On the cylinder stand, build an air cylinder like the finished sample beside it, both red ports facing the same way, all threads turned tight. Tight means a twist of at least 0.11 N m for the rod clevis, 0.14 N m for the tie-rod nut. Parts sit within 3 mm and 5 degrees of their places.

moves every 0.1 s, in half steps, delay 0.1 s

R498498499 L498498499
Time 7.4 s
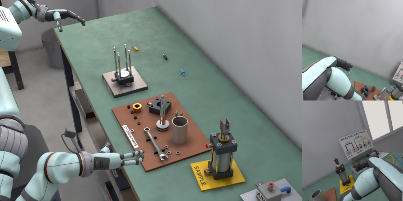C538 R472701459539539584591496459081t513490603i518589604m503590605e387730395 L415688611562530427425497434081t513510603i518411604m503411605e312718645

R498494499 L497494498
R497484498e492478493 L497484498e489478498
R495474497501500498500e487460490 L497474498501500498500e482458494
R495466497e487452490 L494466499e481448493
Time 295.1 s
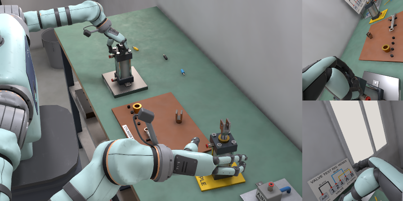C538 R524641397556539574581496441081t513490603i518589604m503590605e424652340 L457722613501600500402501519004t516474591i515451592m506463561e366677595

Lt498492496
Lt498491496
Lt498491496i502509496
Lt498490496
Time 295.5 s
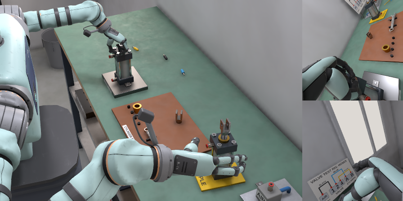C538 R524641397556539574581496441081t513490603i518589604m503590605e424652340 L457722613501600500402501519004t514474591i517451592m506463561e366677595

Lt498490496
hold
Lt497500500i502499500
Lt496502500i504497500
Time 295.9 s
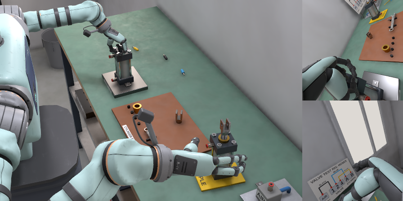C538 R524641397556539574581496441081t513490603i518589604m503590605e424652340 L456722613501600500402501519001t509472591i521454592m506463561e366677595

Lt497503500i504496500
Lt500503500i500495500
Lt506503500i495495500
Lt510503500i491497500
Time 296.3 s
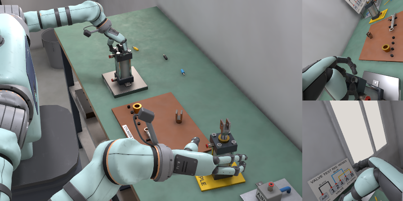C538 R524641397556539574581496441081t513490603i518589604m503590605e424652340 L457723613500600500402500519006t507475591i524449592m506463561e366677595

Lt510502500i492498500
Lt506499499i496502499
Lt502494498i499507498
Lt500491497i501511497
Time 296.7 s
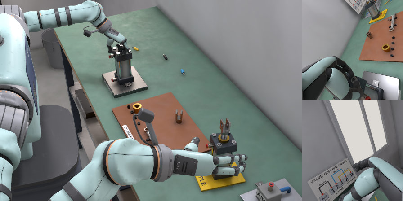C538 R524641397556539574581496441081t513490603i518589604m503590605e424652340 L457722613500600500402501519008t517476590i515448591m506463561e366677595

Lt498492498i501510497
Lt498492498
Lt497492498
Lt497492497i502508496
Lt497491497
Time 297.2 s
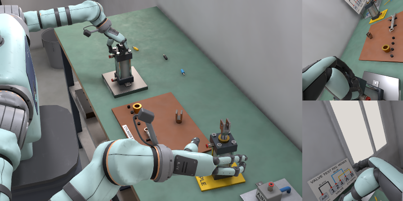C538 R524641397556539574581496441081t513490603i518589604m503590605e424652340 L457722613501600500402501519004t516474591i515451592m506463561e366677595

Li503508496
Lt497491496i502508496
Lt498490496
Li500508496
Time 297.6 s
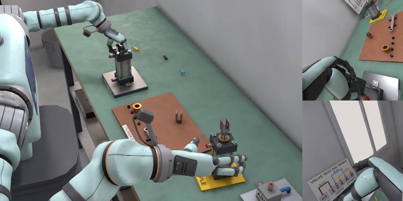C538 R524641397556539574581496441081t513490603i518589604m503590605e424652340 L456722613501600500402501519003t513473591i518452592m506463561e366677595

Lt497499500i503500500
Lt496501500i504498500
Lt495503500i503495501
Lt498503500i501495501
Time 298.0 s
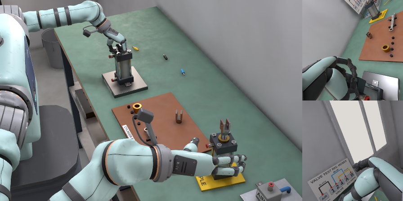C538 R524641397556539574581496441081t513490603i518589604m503590605e424652340 L456722613501600500402501519001t509472591i522454591m506463561e366677595

Lt504503499i497495500
Lt508503500i492496500
Lt510502500i491497500
Lt507500500i494500500
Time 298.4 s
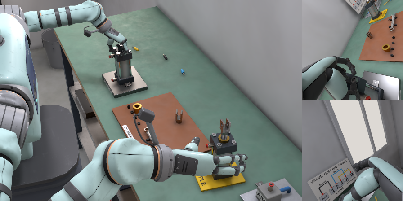C538 R524641397556539574581496441081t513490603i518589604m503590605e424652340 L457723613500600500402500519008t510476590i521448592m506463561e366677595

Lt503496499i498505499
Lt501492498i501510497
Lt500490498i502511497
Lt498493498
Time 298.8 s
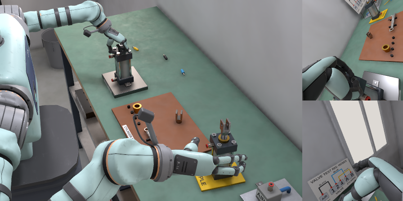C538 R524641397556539574581496441081t513490603i518589604m503590605e424652340 L457722613500600500402501519006t517475590i515449592m506463561e366677595

Li501507497
Lt498493497
Lt498492497i502507496
Lt498492497i503508496
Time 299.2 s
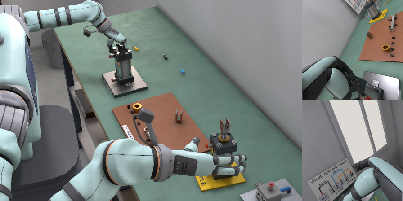C538 R524641397556539574581496441081t513490603i518589604m503590605e424652340 L457722613501600500402501519003t515473591i515452592m506463561e366677595

Lt497491497
hold
Lt498491497i499508496
hold
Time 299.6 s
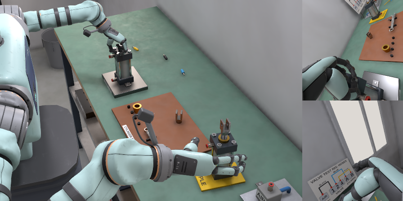C538 R524641397556539574581496441081t513490603i518589604m503590605e424652340 L456722613501600500402501519002t512473591i520453592m506463561e366677595

Lt500494498i500505497
Lt498499499i502500499
Lt496502500i504496500
Lt497503500i503495500
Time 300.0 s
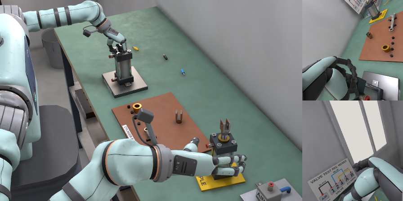C538 R524641397556539574581496441081t513490603i518589604m503590605e424652340 L456722613500600500402501519000t509472591i522455591m506463561e366677595

Lt501503500i499494500
Lt506503500i495496500
Lt508503500i492497500
Lt499500500i501500500
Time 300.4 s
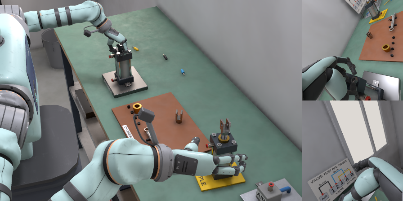C538 R524641397556539574581496441081t513490603i518589604m503590605e424652340 L457723613500600500402500519007t508475591i522448592m506463561e366677595

Lt501500500i499498500
Lt502501500i497497500m500501501
hold
L500498500t503501500
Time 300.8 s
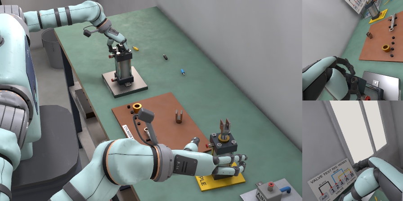C538 R524641397556539574581496441081t513490603i518589604m503590605e424652340 L457722613500600500402501519009t511476591i519446592m506463562e366677595

L500500500i498500500
L498502499
Li499500500
hold
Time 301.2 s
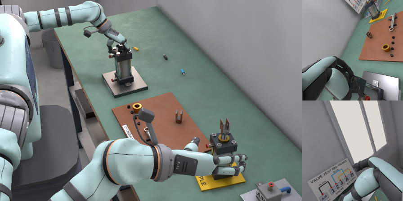C538 R524641397556539574581496441081t513490603i518589604m503590605e424652340 L457723613500600500402501519010t514477591i515444592m506464562e366677595

hold
hold
hold
hold
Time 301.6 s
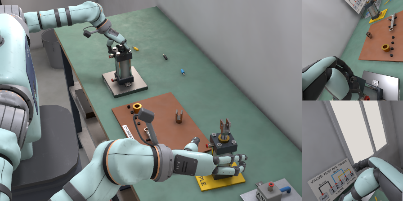C538 R524641397556539574581496441081t513490603i518589604m503590605e424652340 L457723613500600500402501519010t514477591i514444592m506464562e366677595

hold
Lt500495500i500505500
hold
Li500505500
Lt500502500i501505500
Li501505500
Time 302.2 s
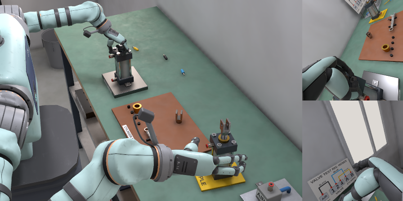C538 R524641397556539574581496441081t513490603i518589604m503590605e424652340 L456723613500600500402501519005t514474591i515449592m506464562e366677595

Lt500501499i500501499
L500498500t500497499i500503498m500500499
Lt501494498i501504497m500500497
Lt501495498i501505497
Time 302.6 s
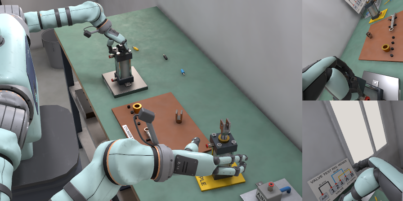C538 R524641397556539574581496441081t513490603i518589604m503590605e424652340 L457723613500600500402500519005t514475590i515451591m506464562e366677595

Lt501494498i501506498m500500497
Lm500500497
hold
Li501506497m500500497
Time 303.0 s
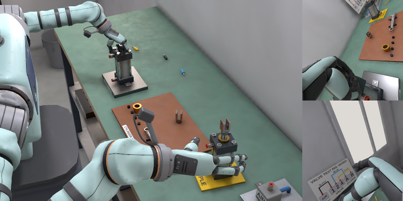C538 R524641397556539574581496441081t513490603i518589604m503590605e424652340 L457723613500600500402500519003t515473590i515452591m506464559e366677595

hold
hold
Lm500500498
hold
hold
Lm500499498
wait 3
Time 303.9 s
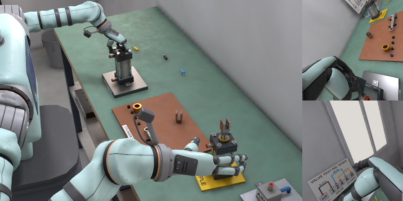C538 R524641397556539574581496441081t513490603i518589604m503590605e424652340 L457723613500600500402500519003t515473590i515452592m506463553e366677595

hold
Lt501497498i501502498m500500501
Lt500502500i500496500m500500502
Lt500503500i500495500m500500503
hold
Lt501501500i499498500m500500502
hold
Li500501500m500500501
